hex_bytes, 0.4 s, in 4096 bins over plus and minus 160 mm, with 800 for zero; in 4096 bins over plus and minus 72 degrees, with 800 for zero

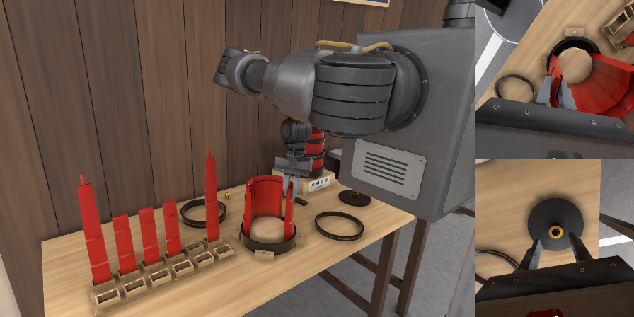R 523 555 1177, 0 100 0, 84 0 55, 54. L 173 436 863, -2 100 -4, -89 0 45, 16. Base. Camera 631, 0 35 94, 100 0 0

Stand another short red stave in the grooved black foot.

8008008008008008008288068018348048057FCAEA800800800
